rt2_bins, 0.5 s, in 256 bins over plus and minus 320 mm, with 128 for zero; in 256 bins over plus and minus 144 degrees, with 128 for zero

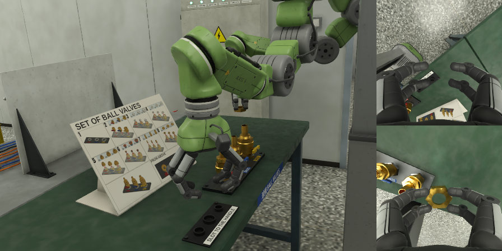R 349 -95 177, 0 -1 -100, 43 -90 1, 31, tips 18 -24 130, 18 23 130, -18 22 130, -18 -23 130. L 134 642 220, 0 0 -100, 67 74 0, 37, tips 19 27 130, 18 -26 131, -18 -26 130, -18 26 131. Base. Camera -140 1168 532, 48 -83 -29, -87 -48 -8

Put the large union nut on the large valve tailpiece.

0 111 158 117 128 128 163 223 128 128 128 128 128 128 128 128 128 128 128 128 128 128 128 128 128 128 180 128 128 128 128 128 128 128 128 128 128 128 128 128 128 128
